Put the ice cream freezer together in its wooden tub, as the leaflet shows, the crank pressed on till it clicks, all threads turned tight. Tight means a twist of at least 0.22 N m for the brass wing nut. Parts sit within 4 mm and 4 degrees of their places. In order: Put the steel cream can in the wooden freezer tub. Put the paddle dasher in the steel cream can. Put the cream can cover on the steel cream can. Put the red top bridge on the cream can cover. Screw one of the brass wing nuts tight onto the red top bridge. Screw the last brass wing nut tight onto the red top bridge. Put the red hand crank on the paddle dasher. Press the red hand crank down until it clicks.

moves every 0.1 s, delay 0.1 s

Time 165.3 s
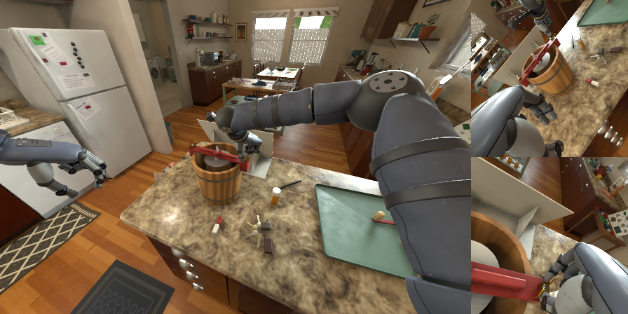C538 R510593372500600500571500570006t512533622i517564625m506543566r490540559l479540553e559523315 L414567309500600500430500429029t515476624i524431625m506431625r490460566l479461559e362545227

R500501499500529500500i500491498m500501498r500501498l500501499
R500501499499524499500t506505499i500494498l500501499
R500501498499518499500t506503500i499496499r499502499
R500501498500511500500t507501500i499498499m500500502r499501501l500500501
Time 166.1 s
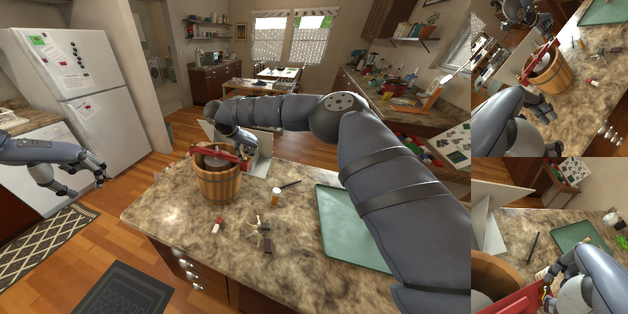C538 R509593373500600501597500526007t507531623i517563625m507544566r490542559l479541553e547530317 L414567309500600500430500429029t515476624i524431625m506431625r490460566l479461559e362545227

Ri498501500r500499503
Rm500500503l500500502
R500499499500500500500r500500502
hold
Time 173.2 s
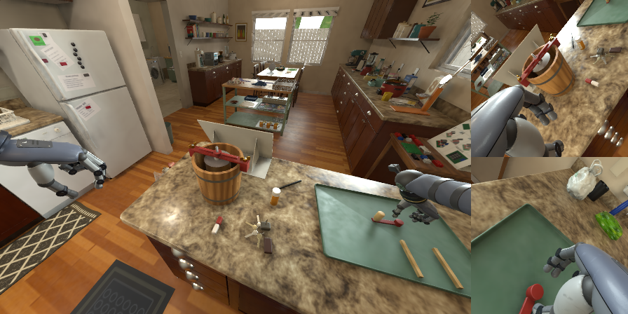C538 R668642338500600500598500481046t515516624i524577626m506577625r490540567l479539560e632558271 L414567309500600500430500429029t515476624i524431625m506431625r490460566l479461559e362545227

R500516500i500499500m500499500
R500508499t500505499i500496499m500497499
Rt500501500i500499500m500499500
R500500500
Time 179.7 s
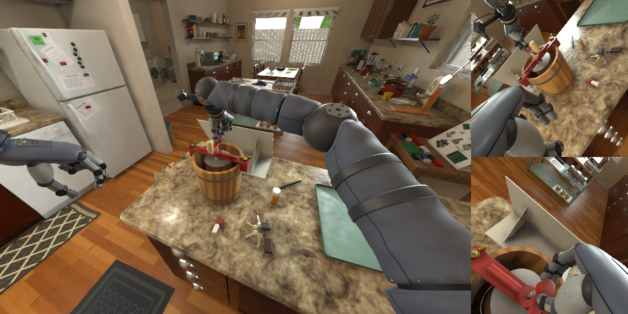C538 R482580386494600495528507596018t515530624i524561625m507563625r490542556l478542551e546535319 L414567309500600500430500429029t515476624i524431625m506431625r490460566l479461559e362545227

R497503497
R498503498
R499504499
R499505499
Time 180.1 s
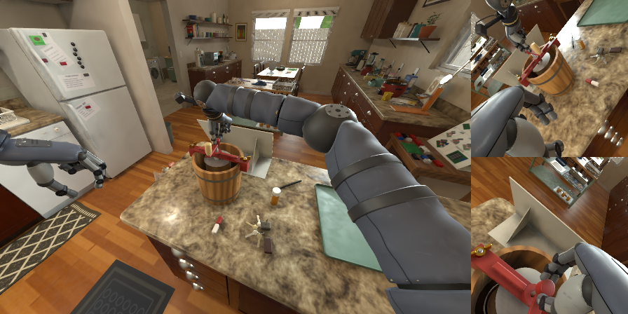C538 R481581385493600496527506596018t515530624i524561625m507563625r490542556l478542551e546536319 L414567309500600500430500429029t515476624i524431625m506431625r490460566l479461559e362545227

R500505500
R501505500
R501506500
R500506500
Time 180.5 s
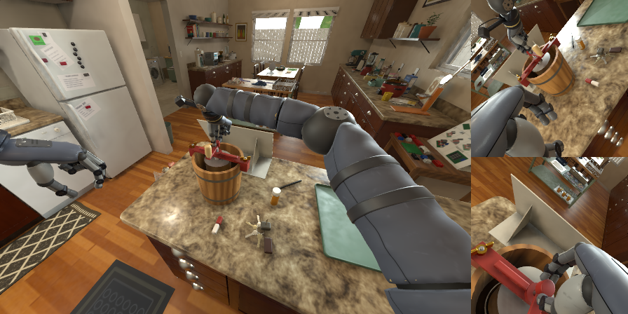C538 R481583384494600496527506596018t515530624i524561625m507563625r490542556l478542551e546537319 L414567309500600500430500429029t515476624i524431625m506431625r490460566l479461559e362545227

R500505500
R500505499
R501505499
R501503500
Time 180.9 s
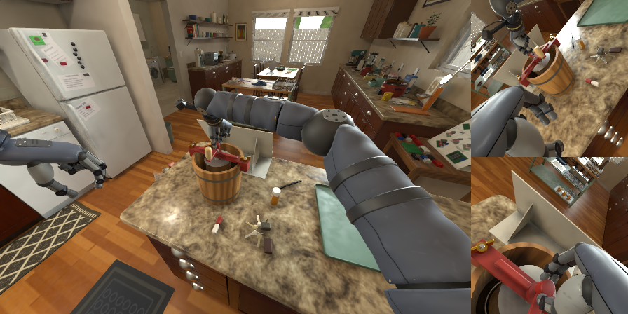C538 R480586384494600496527506596018t515530624i524561625m507563625r490542556l478542551e546538320 L414567309500600500430500429029t515476624i524431625m506431625r490460566l479461559e362545227

R500501500
R500500500
hold
hold
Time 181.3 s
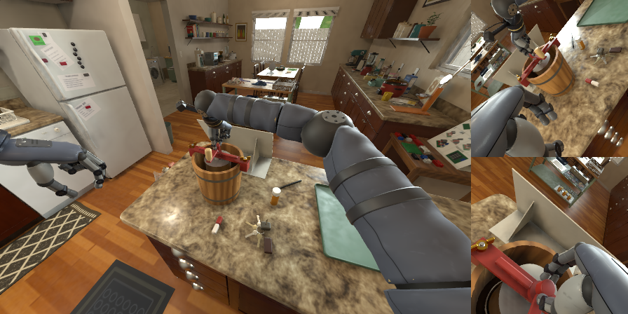C538 R481587384494600496527506596018t515530624i524561625m507563625r490542556l478542551e546539320 L414567309500600500430500429029t515476624i524431625m506431625r490460566l479461559e362545227

Rt501509497i499496498m499495498
R500498500t500501500i500499500m500499500
R500496500501500499500t500499500i500502500m500501500
R500494499502500497500t500498500i500503500m501503500
R500491499503500496500t500498500i500504500m500504500
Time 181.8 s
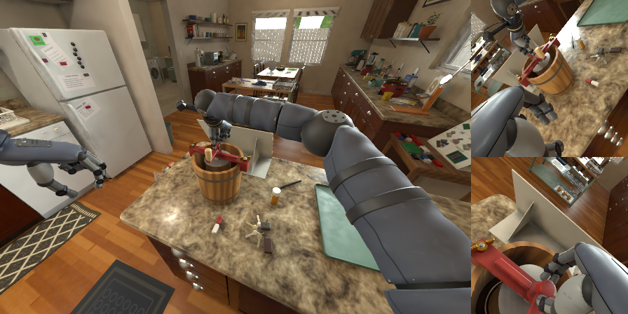C538 R480586385494600496527505596021t515527624i524562625m507564625r490542556l478542551e546539320 L414567309500600500430500429029t515476624i524431625m506431625r490460566l479461559e362545227

R500489499503500495500
R500493500502500497500m500502500
R500497500i500503500r500499502l500499501
Ri500502500r500499504
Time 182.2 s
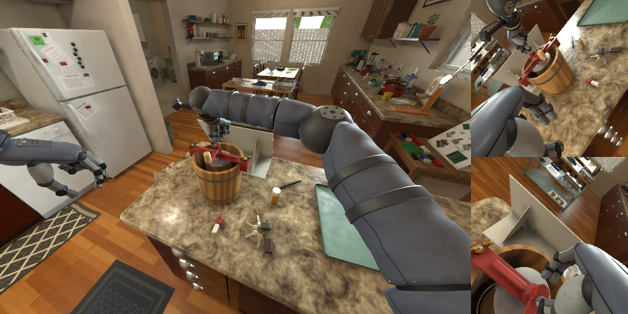C538 R481583385500600500527500596026t515526624i524566625m507568625r490542556l478542551e544536319 L414567309500600500430500429029t515476624i524431625m506431625r490460566l478461559e362545228

R501500500l501498505
Rr500499506l501499503
Rm499500500
R500499500t500506500i500495500m499495500r500500505l500499505
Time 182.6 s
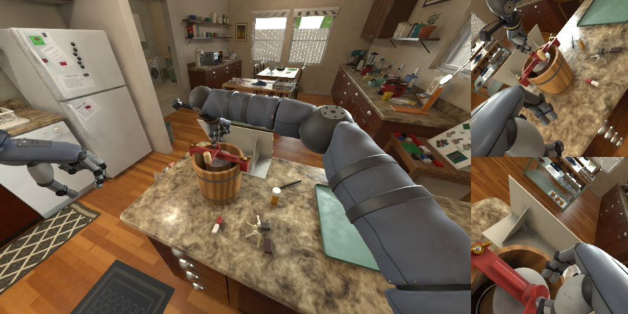C538 R481583385500600500527500596027t515525624i524568625m507568625r490541561l479540555e544536319 L414567309500600500430500429029t515476624i524431625m506431625r490460566l479461559e362545227

Rr500500503
R500498500i500495500m500495500
Rt500504500i500494500m500495500
Rt500504500i500495500m500495500
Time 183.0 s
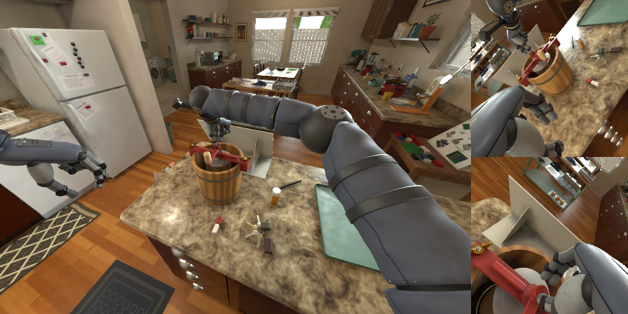C538 R481582385500600500527500596017t515531624i524563625m506563625r490540566l478539560e544536319 L414567309500600500430500429029t515476624i524431625m506431625r490460566l479461559e362545227

R501501499t500504500i500494500m500495500
Rt500505500i500494500m500495500
R501502500t500505500i500494500m500495500e498497500
R500504500t500505500i500494500m500495500
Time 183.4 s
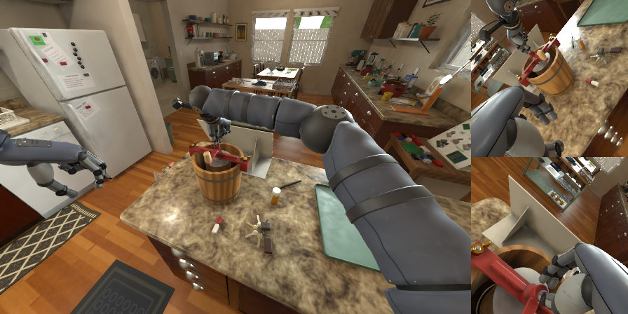C538 R481582384500600500527500596007t515535624i524556626m506557625r490540566l478539560e545536319 L414567309500600500430500429029t515476624i524431625m506431625r490460566l479461559e362545227

R500505500t500505500m500499500
R500508500t500506499
R500511500499500499500t501508497i498496498m500495497r500500499l501501499
R500514501t501514495i497493497m500491496r500500497l501501498
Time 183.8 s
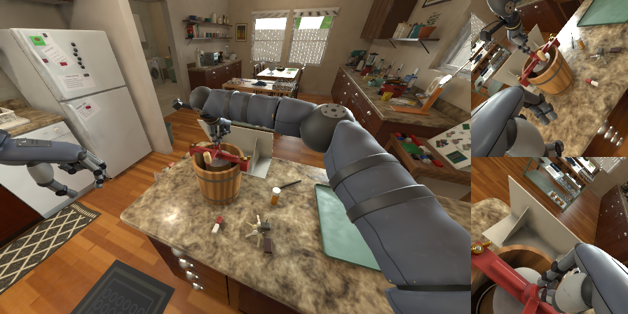C538 R481583385499600501527499596001t515538625i524552626m506556626r490540566l478539560e545536319 L414567310500600501430500429029t515476624i524431625m506431625r490460566l479461559e362545228

R500516501t502519492i497491496m499488495l501500497
R500518501r500500497l501500497
R500518501m499488494r500500497
R500514500t502512495r500500497l500500498
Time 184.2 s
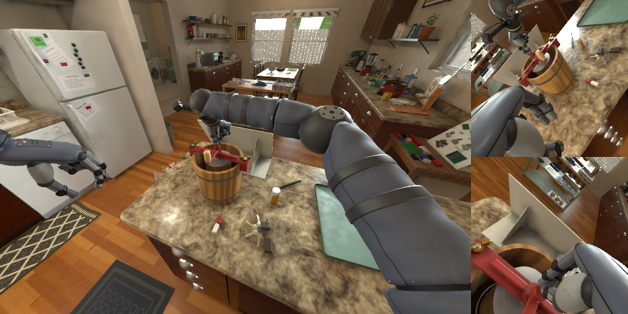C538 R481584385500600501528499596000t515545622i523551626m506556627r490540563l479539557e544537320 L414567310500600501430500429029t515476624i524431625m506431625r490460566l479461559e362545228

Rr500500497l500500498
hold
Rr500501497l500501498
hold
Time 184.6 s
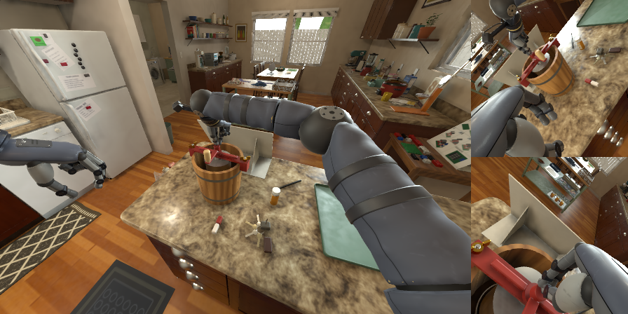C538 R481584385500600501528499596000t515545622i524551626m506557627r490540560l479539554e544537320 L414567310500600501430500429029t515476624i524431625m506431625r490460566l479461559e362545228

hold
R499506500t502508497i498494497m500491495l500500499
R499497500t501493501i501507500m500504498r500500502l500500502
R499486500t500475502i502521500m500518499r500499506l500499506
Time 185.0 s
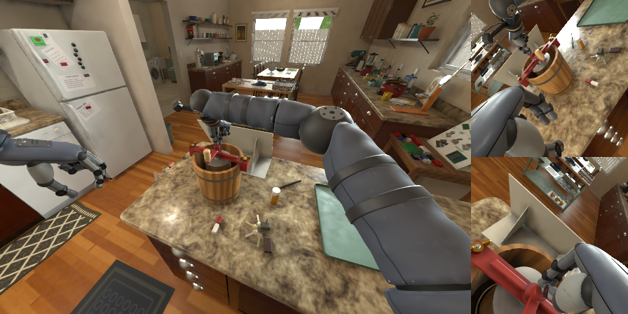C538 R481584385500600501528499596000t515545622i524551626m506557627r490541558l479540553e544537320 L414567310500600501430500429029t515476624i524431625m506431625r490460566l479461559e362545228

R501474498500499500500t500470503i502528501m500523500
R510469491500497500500t499476501i499519500
R520470485500493500500t500488500i498510499r500500502l500500502e531480497
R532476479500488500500r500500502
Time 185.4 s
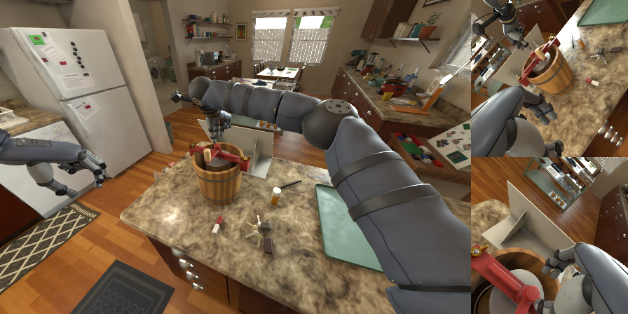C538 R483575383500600500526500597043t515519625i525576626m507577626r491540563l478539558e547532318 L414567309500600500430500429029t515476624i524431625m506431625r490460566l479461559e362545227

R542481474500485500500
R546484471500483501500
R545486470499483500500
R539489472499486500500e553499483
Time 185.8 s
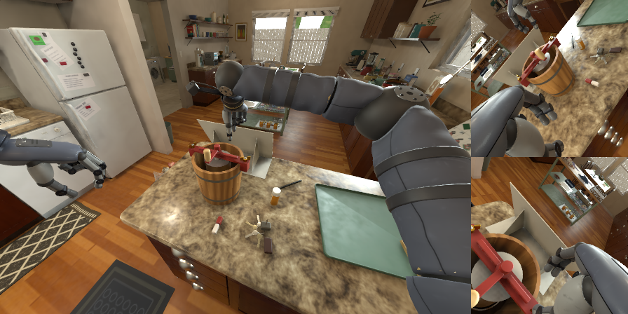C538 R498566373500600501505499600050t515514624i523579625m507579626r491540565l478539560e571527315 L414567309500600500430500429029t515476624i524431625m506431625r490460566l479461559e362545227

R531491477499489500500e541499484
R518495487
R506499496499498500500
hold
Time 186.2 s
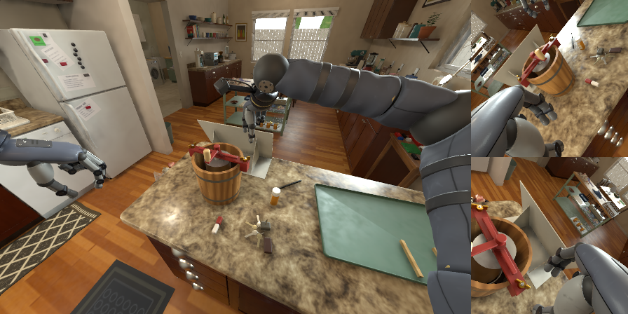C538 R512563364500600501489499599050t515514624i523579625m507579626r491540565l478539560e589527309 L414567310500600500430500429029t515476624i524431625m506431625r490460566l479461559e361545228

hold
hold
hold
hold
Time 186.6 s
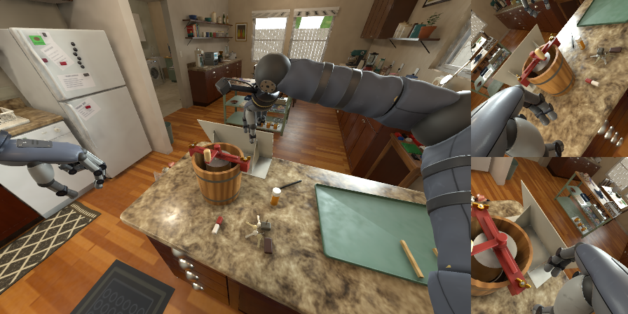C538 R512563363500600500489500599050t515514624i523579625m507579626r491540565l478539560e590527309 L414567309500600500430500429029t515476624i524431625m506431625r490460566l479461559e362545227

hold
hold
hold
R500500500
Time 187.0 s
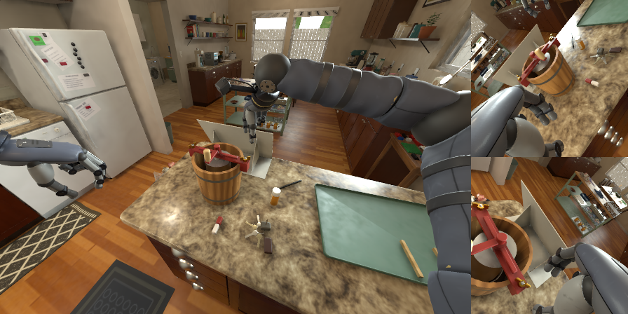C538 R512563363500600500489500599050t515514624i523579625m507579626r491540565l478539560e590527309 L414567309500600500430500429029t515476624i524431625m506431625r490460566l479461559e362545227

hold
hold
hold
hold
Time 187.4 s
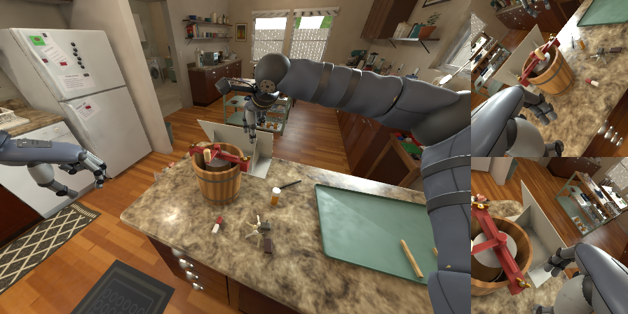C538 R512563364500600500489500599050t515514624i523579625m507579626r491540565l478539560e590527309 L414567309500600500430500429029t515476624i524431625m506431625r490460566l479461559e362545227

hold
hold
hold
hold
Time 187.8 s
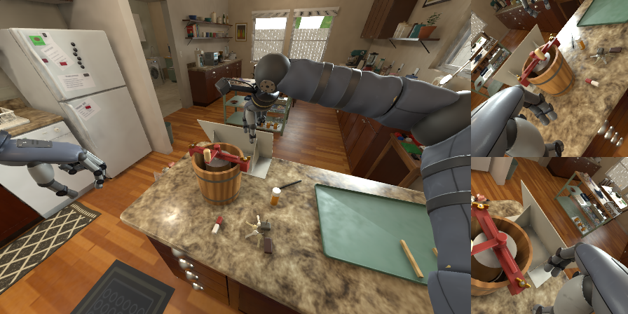C538 R512563363500600500489500599050t515514624i523579625m507579626r491540565l478539560e590527309 L414567309500600500430500429029t515476624i524431625m506431625r490460566l479461559e362545227

done
